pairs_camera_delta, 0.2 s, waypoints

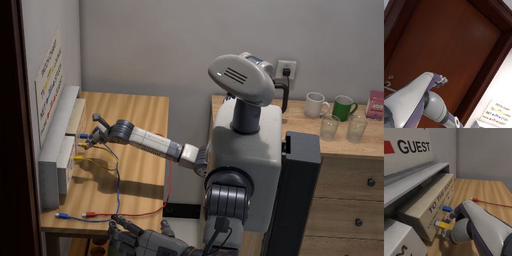R -394 62 2255, -70 59 39, -3 -58 82, 3, tips 14 34 125, 16 60 125, 6 45 64, -10 42 56, -22 42 51. L -111 203 1281, -43 -32 85, 86 14 49, 96, tips 15 12 123, 21 -106 124, 4 -106 125, -13 -107 122, -28 -104 102. Camera 1421, 8 -83 -55

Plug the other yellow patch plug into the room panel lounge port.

R: position x=-5 y=+0 z=+0 grip=-3 thumb thumb_x=+2 thumb_y=+10 thumb_z=-3 index index_x=+1 index_y=-10 index_z=-3 middle middle_x=+0 middle_y=+0 middle_z=-1 ring ring_x=+0 ring_y=-1 ring_z=+1 little little_x=+1 little_y=-1 little_z=+1 | L: position x=-1 y=+0 z=+0 index index_x=+0 index_y=+0 index_z=+0 middle middle_x=+0 middle_y=+0 middle_z=+0
